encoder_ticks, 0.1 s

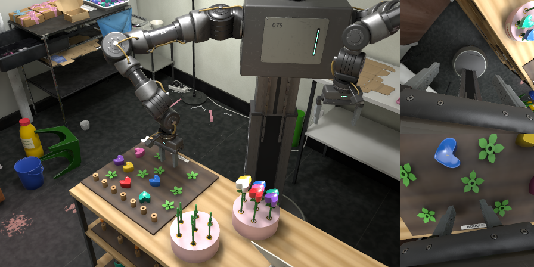R joints 74 71 -120 121 -52 -26 -17, 298 -435 49, 0 0 -100, -51 -86 0, 51. L joints 128 14 -120 136 -51 12 -153, 364 130 321, 0 0 -100, 0 -100 0, 110. Torso joints 890. Camera 1430 -232 1043, -80 -6 -60, -7 100 0
2893,2854,684,3426,1456,1750,1857,51,3499,2210,680,3599,1467,2188,302,110,890

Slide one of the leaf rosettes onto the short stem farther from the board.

2900,2858,686,3428,1449,1755,1858,51,3499,2210,680,3599,1467,2188,302,110,890
